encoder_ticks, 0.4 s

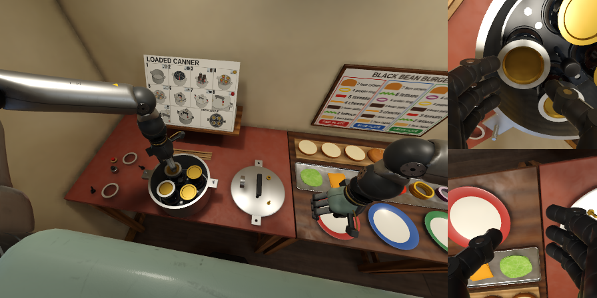R joints 107 65 -126 135 -70 -9 70, 355 -296 1009, 1 1 -100, 6 100 1, 45, tips 0 -30 145, 23 32 147, 0 32 147, -23 33 147. L joints 102 51 -124 111 -65 -3 -167, 470 294 983, 1 2 -100, -70 -71 -2, 46, tips 0 33 145, 23 -31 147, 0 -31 147, -23 -31 147. Torso joints 870. Base. Camera 130 11 1588, 59 10 -80, 16 -99 0
3270,2784,613,3587,1255,1940,2843,45,0,-30,145,23,32,147,0,32,147,-23,33,147,3213,2628,632,3316,1312,2018,150,46,0,33,145,23,-31,147,0,-31,147,-23,-31,147,870,0,0,2048

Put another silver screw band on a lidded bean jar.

3263,2782,611,3582,1261,1935,2839,45,0,-30,145,23,33,147,0,32,146,-23,33,147,3251,2787,633,3338,1252,2020,397,80,0,51,145,23,-49,147,0,-49,147,-23,-49,147,873,0,0,2048
